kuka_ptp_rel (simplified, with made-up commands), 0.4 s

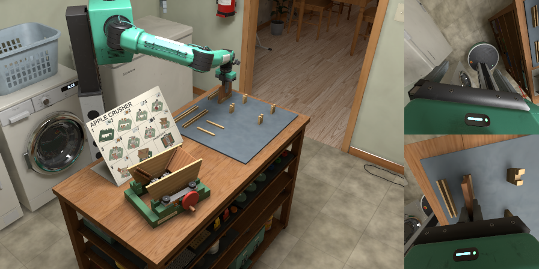R joints 79 30 -103 86 -99 71 19, 624 -148 73, 0 0 -100, 64 -77 0, 8. L joints 107 68 -76 137 -63 105 -107, 352 281 429, -1 0 -100, 0 -100 0, 110. Torso joints 790. Base. Camera 69 -2018 1138, 18 80 -58, 98 -22 0

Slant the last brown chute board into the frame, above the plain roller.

R: PTP_REL {A1 2.44, A2 1.11, A3 1.13, A4 2.37, A5 1.51, A6 2.56, A7 0.49}
R: GRIP(0.4)
L: PTP_REL {A1 0.03, A2 0.01, A3 0.02, A4 0.07, A5 0.04, A6 -0.01, A7 0.06}
